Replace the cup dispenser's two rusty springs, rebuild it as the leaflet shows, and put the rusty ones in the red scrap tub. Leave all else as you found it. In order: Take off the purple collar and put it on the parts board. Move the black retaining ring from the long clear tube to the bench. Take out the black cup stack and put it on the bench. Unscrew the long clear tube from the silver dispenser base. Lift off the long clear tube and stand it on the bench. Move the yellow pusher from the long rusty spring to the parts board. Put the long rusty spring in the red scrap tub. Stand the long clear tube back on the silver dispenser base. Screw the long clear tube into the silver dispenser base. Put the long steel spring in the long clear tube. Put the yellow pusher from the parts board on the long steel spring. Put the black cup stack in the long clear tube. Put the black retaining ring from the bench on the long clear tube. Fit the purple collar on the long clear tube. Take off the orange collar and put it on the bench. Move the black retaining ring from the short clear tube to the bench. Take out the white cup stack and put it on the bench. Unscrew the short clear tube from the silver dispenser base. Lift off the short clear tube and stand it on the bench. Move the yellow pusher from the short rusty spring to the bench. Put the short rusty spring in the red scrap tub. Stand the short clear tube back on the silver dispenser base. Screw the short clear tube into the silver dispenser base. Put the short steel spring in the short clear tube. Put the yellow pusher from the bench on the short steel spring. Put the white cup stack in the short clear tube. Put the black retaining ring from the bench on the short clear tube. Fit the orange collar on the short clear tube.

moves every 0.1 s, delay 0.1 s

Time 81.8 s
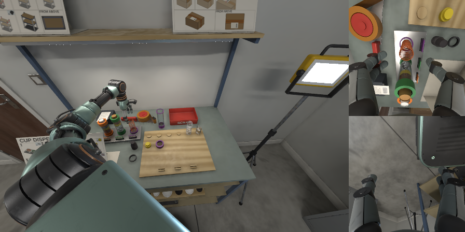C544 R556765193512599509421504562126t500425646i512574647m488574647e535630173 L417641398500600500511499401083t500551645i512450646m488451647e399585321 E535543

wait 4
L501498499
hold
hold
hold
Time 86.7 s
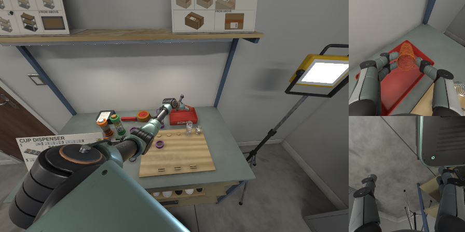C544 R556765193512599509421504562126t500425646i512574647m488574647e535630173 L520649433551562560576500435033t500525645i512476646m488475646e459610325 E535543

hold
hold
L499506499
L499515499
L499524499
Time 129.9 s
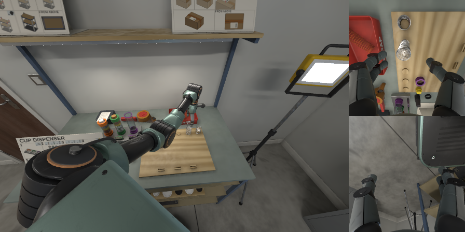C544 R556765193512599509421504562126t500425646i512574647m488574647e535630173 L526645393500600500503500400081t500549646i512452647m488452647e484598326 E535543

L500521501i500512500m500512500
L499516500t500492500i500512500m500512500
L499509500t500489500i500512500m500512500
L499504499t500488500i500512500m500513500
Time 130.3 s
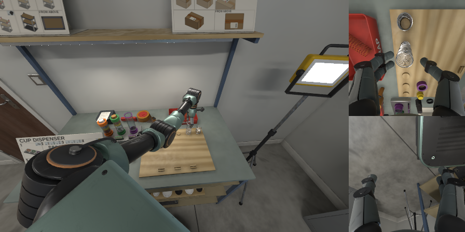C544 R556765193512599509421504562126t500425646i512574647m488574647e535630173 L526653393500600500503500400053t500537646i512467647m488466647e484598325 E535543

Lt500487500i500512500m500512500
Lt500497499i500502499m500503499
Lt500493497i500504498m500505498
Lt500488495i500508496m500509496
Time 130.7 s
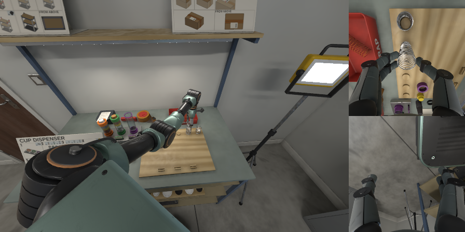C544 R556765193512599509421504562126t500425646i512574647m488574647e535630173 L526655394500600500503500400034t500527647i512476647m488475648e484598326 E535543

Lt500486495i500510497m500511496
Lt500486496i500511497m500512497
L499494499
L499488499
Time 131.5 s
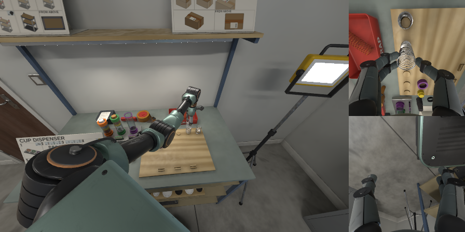C544 R556765193511599509421504562126t500425646i512574647m488574647e534630173 L524650394500600500501500400033t500526645i512477646m488476647e482599326 E535543

L457488500499527500500
L454490498500529500500
L460492497500525501500
L472495497499515501500
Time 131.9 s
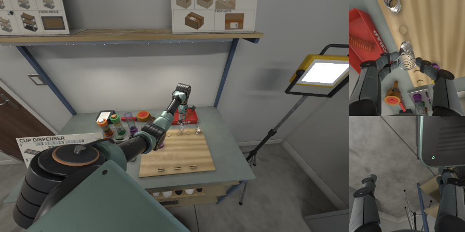C544 R556765193512599509421504562126t500425646i512574647m488574647e535630173 L508645394500600500466500406033t500526645i512477646m488476647e471605326 E535543

L485497498499507500500
L494499499
hold
hold
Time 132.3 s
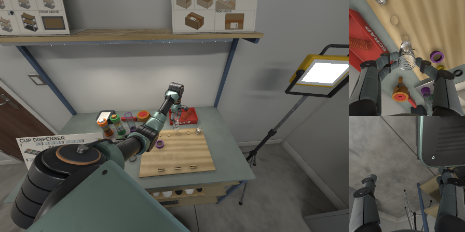C544 R556765193512599509421504562126t500425646i512574647m488574647e535630173 L500644394500600499452500412033t500526645i512477646m488476647e464607326 E535543

hold
R500498499 L500496499
R500492499e500493500 L500491499e501492500
R500484499e501484501 L500483499e500484499
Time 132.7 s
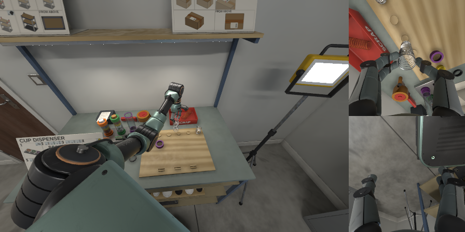C544 R556765193512599509421504562126t500425646i512574647m488574647e535630172 L500644394500600499453499412033t500526645i512477646m488476647e464607326 E535543

R500477500e499478499 L500476498e500478500
R500473500e496476494 L499472498e501478501
R499475499e497477495 L499474499e501478501
R499477499e499478498 L499476499e501478501
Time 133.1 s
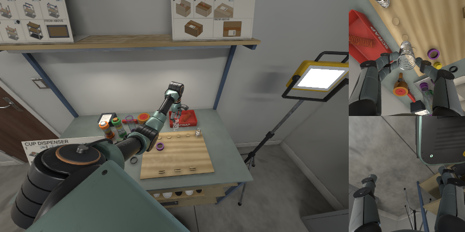C544 R556763193512599509421504562126t500425646i512574647m488574647e533631171 L500642394500600500453500412033t500526645i512477646m488476647e464608326 E535543

R500480500e501480502 L500479499e501479500
R500481500e501480502 L500480499e501480500
R500480500e501480501 L500479499e501480500
R500479499e500479500 L500479499e500480500
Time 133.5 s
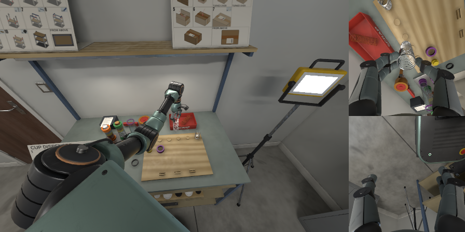C544 R556763193512599509421504562126t500425646i512574647m488574647e533630171 L500643394500600499453499412033t500526645i512477646m488476647e464608327 E535543

R499482499e503481505 L499482499e500480499
R500490499e506488509 L499490498e500486498
R500497500
hold
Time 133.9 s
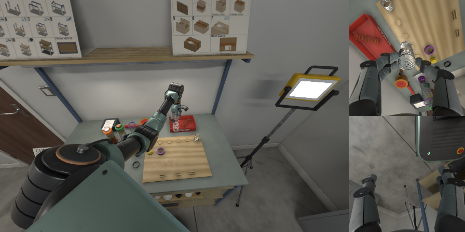C544 R556765193512599509421504562126t500425646i512574647m488574647e535631173 L500645394500600499453499412033t500526645i512477646m488476647e464607326 E535543

hold
L500497499
hold
B497504500
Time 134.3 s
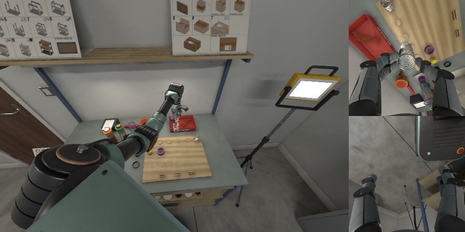C544 R556765193512599509421504562126t500425646i512574647m488574647e535630173 L500645394500600499453499412033t500526645i512477646m488476647e464607326 E535543

B488514500
R499499499 B478526499
B471534498
B471534499
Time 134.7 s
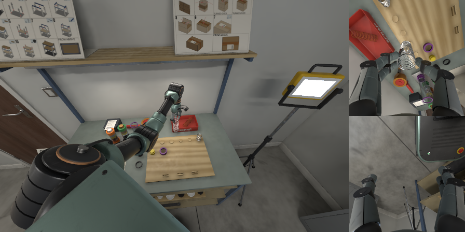C544 R554765192511599509421503562126t500425646i512574647m488574647e534630173 L499644393499600499453499412033t500526645i512477646m488476647e463607326 E535543

B476528500
B487516500
hold
hold
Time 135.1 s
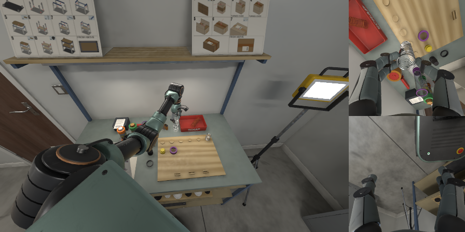C543 R559764193513599509422504562126t500425646i512574647m488574647e540631174 L502644394501600500453500412033t500526645i512477646m488476647e470607327 E535543

hold
hold
hold
hold
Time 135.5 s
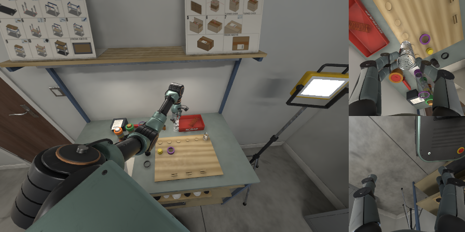C544 R555765193511599509421503562126t500425646i512574647m488574647e533630173 L499644394499600499453499412033t500526645i512477646m488476647e462607326 E535543

hold
hold
hold
hold
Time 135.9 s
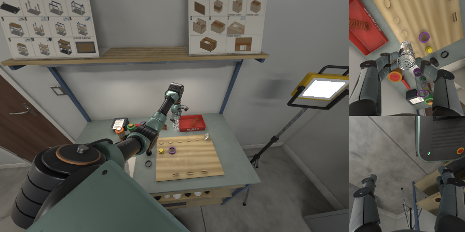C544 R556765193512599509421504562126t500425646i512574647m488574647e535630173 L500644394500600499453499412033t500526645i512477646m488476647e465607326 E535543

L493496499501495500500
L483493499503490500500
L472488502505483500500
L465484504506478499500
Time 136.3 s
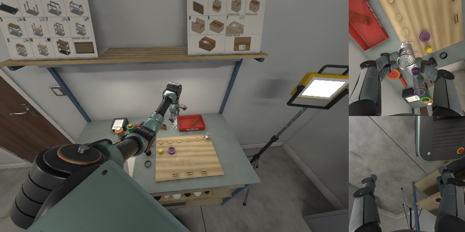C544 R556765193512599509421504562126t500425646i512574647m488574647e535630173 L496643394500600502462502408033t500526645i512477646m488476647e461608326 E535543

L458479506507475499500
L454476506507474498500
L451474505506476497500
L449474503506478497500
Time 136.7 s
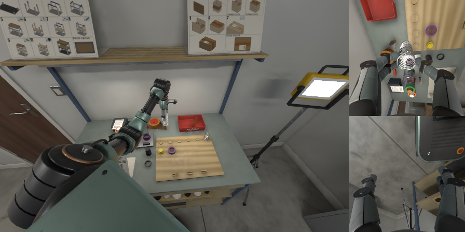C544 R556765193512599509421504562126t500425646i512574647m488574647e535630173 L478634398499599512498512401033t500526645i512477646m488476647e446608327 E535543

L451477500505481498500
L450478497504482499500
L450481494503483500500
L452487492502486501500i500509498m500512496
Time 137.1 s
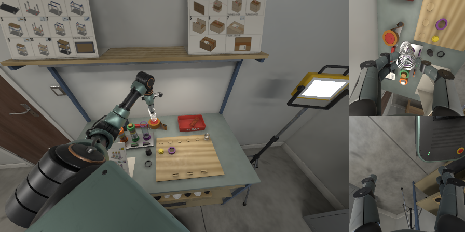C544 R556765193512599509421504562126t500425646i512574647m488574647e535630173 L457625398497598519525519405033t500526645i512477646m488476647e422601326 E535543

L462498491501491502500
L472507492500494502500
L484512494500497502500
L494512497
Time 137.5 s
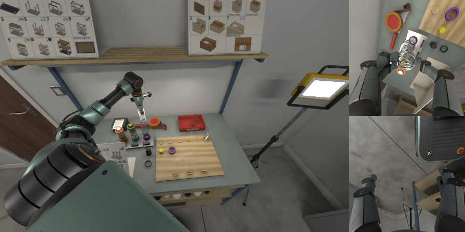C544 R556765193512599509421504562126t500425646i512574647m488574647e536630173 L442626396492598519537521410033t500526645i512476646m488476646e403588322 E535543

L500507499
hold
hold
hold
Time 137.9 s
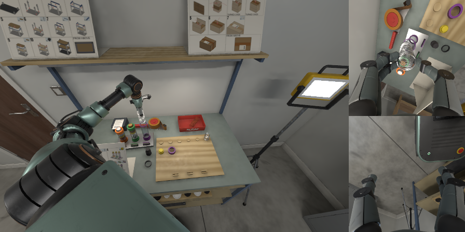C544 R556765193512599509421504562126t500425646i512574647m488574647e535630173 L441629395492598520537521410033t500526645i512476646m488476646e401587321 E535543

hold
hold
L501498497
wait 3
L502502499499499500500
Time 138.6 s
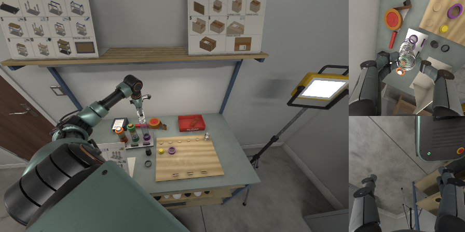C544 R556765193512599509421504562126t500425646i512574647m488574647e535630173 L441628395492598520537521410033t500526645i512476646m488476646e400587320 E535543

L503505499
L503505498499500500500
L501503497
L501501495
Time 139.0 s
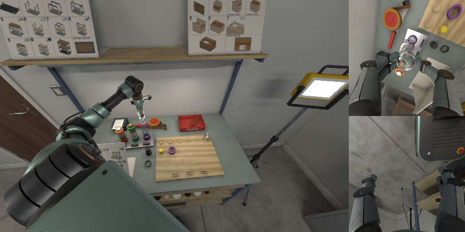C544 R556765193512599509421504562126t500425646i512574647m488574647e535630173 L442630395492598518538520409033t500526645i512476646m488476646e402590321 E535543

L502499495499500500500
L500498500496500498500
L497498506492500497500
L496499510491500496500
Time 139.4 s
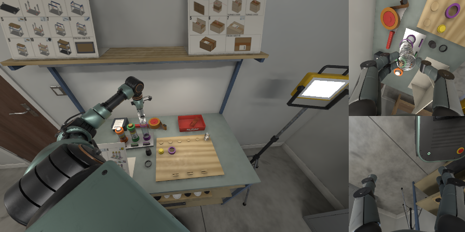C544 R556765193512599509421504562126t500425646i512574647m488574647e535630173 L442631395493599515538517409033t500526645i512476646m488476646e403591321 E535543

L496500510491500496500
L496501509492500497500
L497501507494500498500
L499500503497500499500
